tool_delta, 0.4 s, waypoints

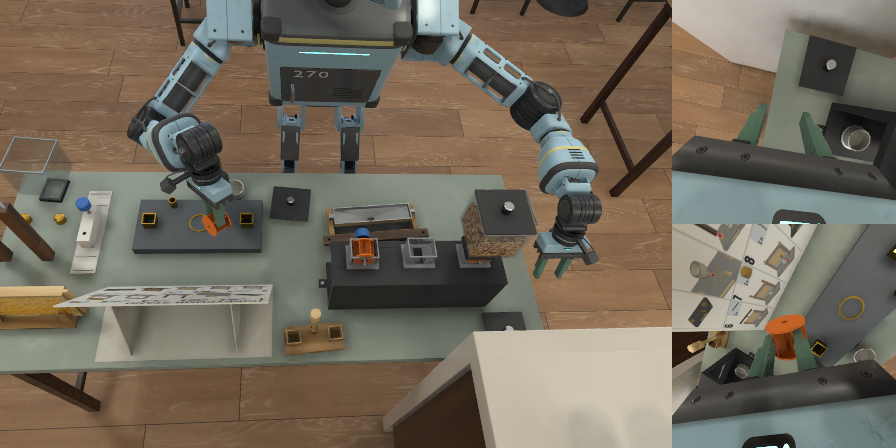R -200 987 585, 6 96 -26, -70 23 68, 26. L 631 1074 514, 3 95 -33, -100 1 -5, 47. Base. Camera 1210, 7 86 51, 100 -8 0

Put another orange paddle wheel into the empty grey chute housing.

R468476479502495495475 L500500501500500500500 B500500500
